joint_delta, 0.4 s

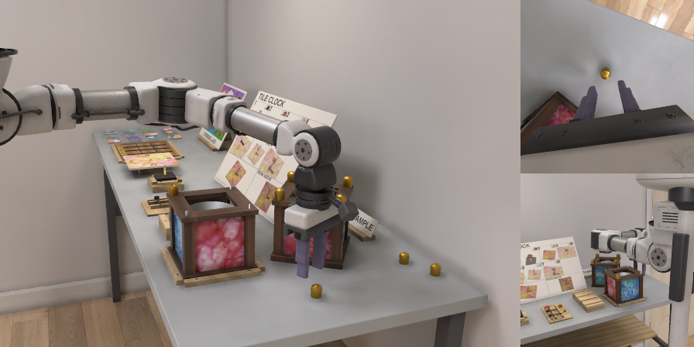R joints 5 89 96 85 90 85 -6, 635 -422 56, 0 0 -100, -99 -12 0, 38. Torso joints 622. Base. Camera -59 -1013 504, 66 69 -29, 73 -69 1

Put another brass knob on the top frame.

R506496504492506494503500 B500500500
